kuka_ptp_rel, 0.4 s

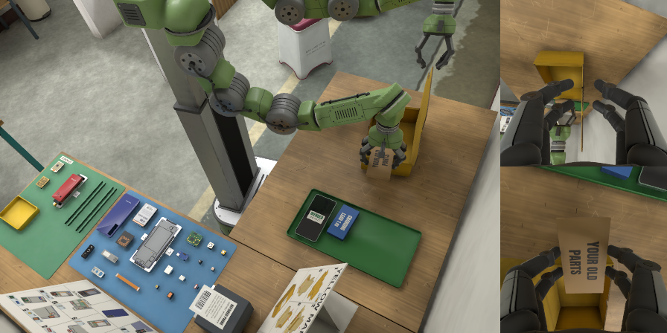R joints -6 17 38 59 62 -151 -116, 581 -148 110, 0 -1 -100, -100 -7 1, 64, tips 18 -39 146, 18 41 146, -18 40 146, -18 -40 146. L joints 11 39 40 29 87 -142 -122, 659 182 217, 3 -50 -87, 100 6 0, 29, tips 19 23 147, 18 -23 147, -18 -22 147, -18 23 147. Torso joints 763. Base. Camera 636 -896 1128, -35 48 -80, 91 37 -17

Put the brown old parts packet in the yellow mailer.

R: PTP_REL {A1 -11.64, A2 6.06, A3 -4.20, A4 -5.07, A5 -6.11, A6 7.97, A7 6.06}
R: GRIP(49.2)
L: PTP_REL {A1 0.01, A2 -0.13, A3 0.17, A4 0.03, A5 0.08, A6 -0.08, A7 0.08}
L: GRIP(29.5)
